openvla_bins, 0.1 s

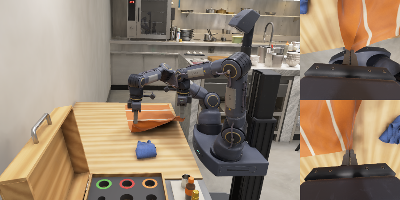R -78 112 1346, -4 94 35, 9 35 -93, 2. L 171 84 1330, 0 95 33, 20 -32 93, 2. Base. Camera 1485, 3 -94 -33

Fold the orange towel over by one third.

127 108 131 127 142 133 0 128 117 122 128 132 131 0 128 128 128
